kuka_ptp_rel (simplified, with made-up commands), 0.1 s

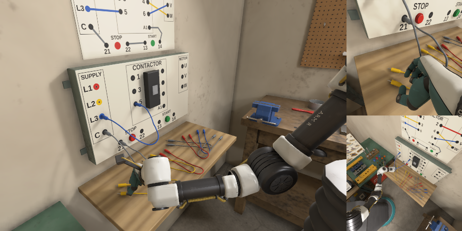R joints 27 6 59 -38 -67 116, 583 -400 41, 50 -7 -86, -13 -99 0, 11, tips 18 28 106, 18 65 108, 6 43 74, -10 40 66, -21 39 59. Torso joints 448. Base. Camera 504 130 549, -15 -90 -41, -99 17 -2

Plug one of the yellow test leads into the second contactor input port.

PTP_REL {A1 0.92, A2 -0.01, A3 -2.70, A4 -0.66, A5 1.04, A6 1.56}
GRIP(10.4)
